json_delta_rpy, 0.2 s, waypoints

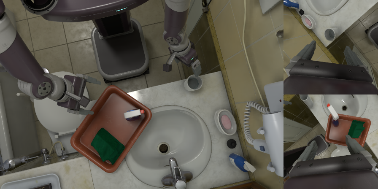R 432 -95 332, 18 40 -90, 90 -44 -2, 94. L 384 277 217, 38 28 -88, -75 -47 -47, 94. Camera 521 62 1078, -8 1 -100, 23 97 -1

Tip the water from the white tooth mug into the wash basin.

{"right": {"position": {"x": 0.6, "y": 0.0, "z": 0.1}, "rotation": {"roll": 0.1, "pitch": 0.0, "yaw": 0.0}}, "left": {"position": {"x": 9.2, "y": -4.7, "z": -15.4}, "rotation": {"roll": -3.3, "pitch": -7.2, "yaw": 16.2}}}
